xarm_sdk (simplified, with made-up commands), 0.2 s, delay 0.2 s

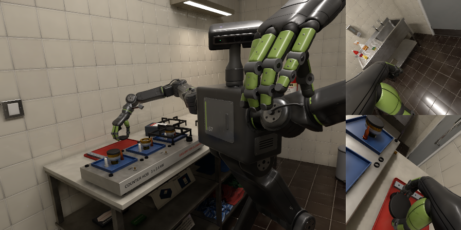R 295 -623 968, 0 0 -100, 94 34 0, 52, tips 15 12 125, 24 80 125, 6 80 125, -10 42 56, -22 42 51. L 324 426 1302, 0 0 -100, -100 0 0, 96, tips 15 12 123, 21 -106 124, 4 -106 125, -13 -107 122, -28 -104 102. Base. Camera 598 635 1350, -44 -87 -21, -88 46 -6
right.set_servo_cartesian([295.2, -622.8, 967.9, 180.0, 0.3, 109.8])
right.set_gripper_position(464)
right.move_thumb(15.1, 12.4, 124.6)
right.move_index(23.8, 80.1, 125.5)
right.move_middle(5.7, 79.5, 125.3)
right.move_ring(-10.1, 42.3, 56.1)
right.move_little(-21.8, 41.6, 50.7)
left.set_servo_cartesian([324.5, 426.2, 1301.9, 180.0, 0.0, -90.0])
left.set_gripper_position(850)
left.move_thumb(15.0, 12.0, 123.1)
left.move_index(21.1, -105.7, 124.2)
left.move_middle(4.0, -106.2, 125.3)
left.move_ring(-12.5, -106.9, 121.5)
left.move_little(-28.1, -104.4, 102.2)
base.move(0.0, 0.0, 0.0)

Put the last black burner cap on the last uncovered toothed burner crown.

right.set_servo_cartesian([271.8, -565.3, 995.5, 180.3, -0.2, 126.1])
right.set_gripper_position(335)
right.move_thumb(17.0, 34.0, 121.5)
right.move_index(22.7, 69.5, 124.4)
right.move_middle(5.9, 69.7, 123.3)
right.move_ring(-10.6, 41.8, 56.7)
right.move_little(-21.4, 41.6, 50.7)
left.set_servo_cartesian([324.2, 426.4, 1301.8, 180.0, -0.1, -90.0])
base.move(0.0, 0.2, 0.0)
